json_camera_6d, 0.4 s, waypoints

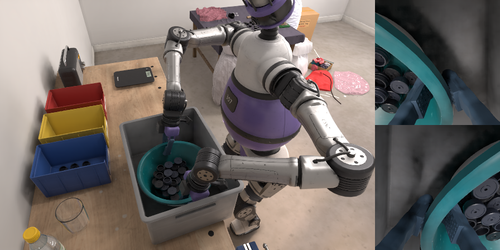R -82 94 961, -17 85 49, 35 52 -78, 13. L -3 243 797, -27 67 70, 34 74 -58, 13. Camera 1667, -1 -73 -68
{"right": {"position": [-0.082, 0.094, 0.961], "rotation": [0.921, -0.043, 0.387, 0.352, 0.520, -0.779], "gripper": 0.013}, "left": {"position": [-0.003, 0.243, 0.797], "rotation": [0.902, -0.082, 0.424, 0.339, 0.742, -0.578], "gripper": 0.013}}

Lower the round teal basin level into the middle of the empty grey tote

{"right": {"position": [-0.083, 0.095, 0.962], "rotation": [0.924, -0.036, 0.381, 0.338, 0.545, -0.767], "gripper": 0.048}, "left": {"position": [-0.003, 0.244, 0.798], "rotation": [0.903, -0.067, 0.425, 0.338, 0.721, -0.604], "gripper": 0.048}}
